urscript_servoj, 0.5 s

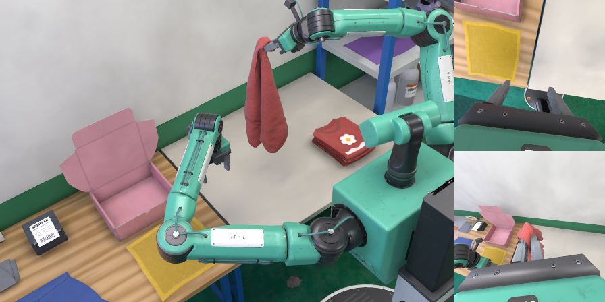R joints 144 20 -96 89 -83 68 -125, 584 30 1392, 77 29 -57, 36 -93 1, 8. L joints 107 60 -85 109 105 -105 52, 519 318 1064, 0 0 -100, 1 -100 0, 80. Torso joints 548. Base. Camera -510 846 2243, 63 -36 -69, -56 -82 -9
servoj([2.5115, 0.3505, -1.6831, 1.5573, -1.4515, 1.1862, -2.1815]) # right
rq_move(236) # right
servoj([1.8654, 1.0437, -1.4913, 1.9087, 1.8239, -1.8258, 0.9112]) # left
rq_move(70) # left
set_torso([0.548])
set_base([0.000, 0.000, 0.0000])

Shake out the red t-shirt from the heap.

servoj([2.5131, 0.3536, -1.6823, 1.5621, -1.4513, 1.1868, -2.1791]) # right
set_base([0.000, 0.000, 0.0002])
